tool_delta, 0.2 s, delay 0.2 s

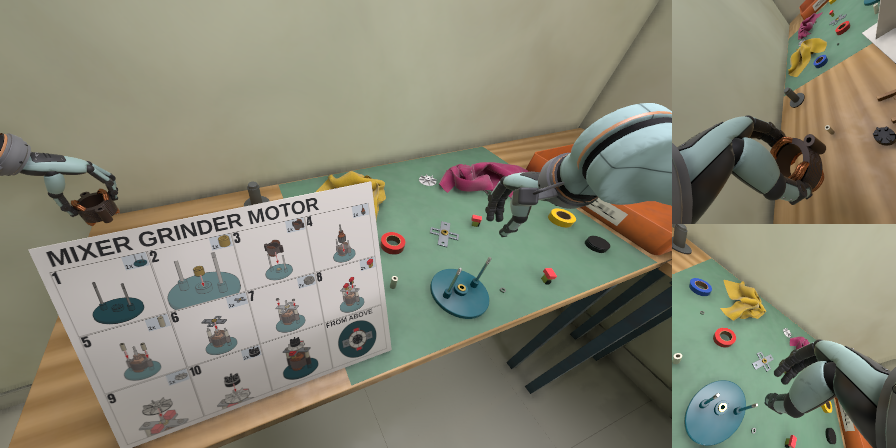R 271 305 331, 0 100 0, 3 0 100, 22, tips 12 22 104, 20 57 105, 5 57 105. L -457 345 418, 1 100 0, -63 0 -78, 52, tips 13 -5 105, 20 -70 105, 5 -70 105. Base. Camera 507, 1 69 73, 100 -2 0

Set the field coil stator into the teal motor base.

R500500500t500499500 L501500468500500500485t500480498i499511499m500510498 B500500500
